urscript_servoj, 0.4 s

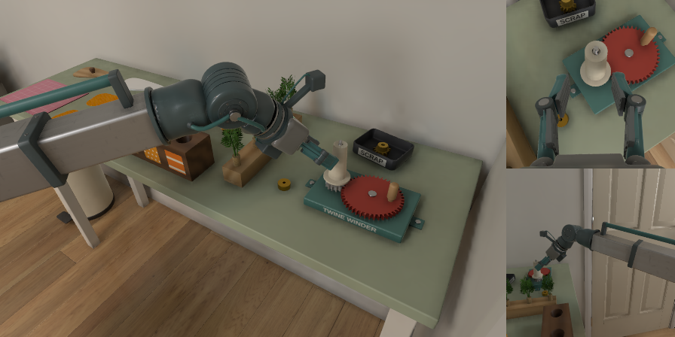R joints 46 98 129 129 12 -54 164, 682 -595 114, 60 -38 -70, -54 -84 0, 50. Torso joints 479. Base. Camera 208 -781 492, 63 45 -63, 53 -84 -7
servoj([0.7984, 1.7173, 0.129, 0.129, 0.2025, -0.9504, 2.8590])
rq_move(123)
set_torso([0.479])
set_base([0.000, 0.000, 0.0000])

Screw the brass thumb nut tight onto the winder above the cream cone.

servoj([0.7584, 1.7545, 0.148, 0.148, 0.1061, -1.3073, 2.9074])
rq_move(111)
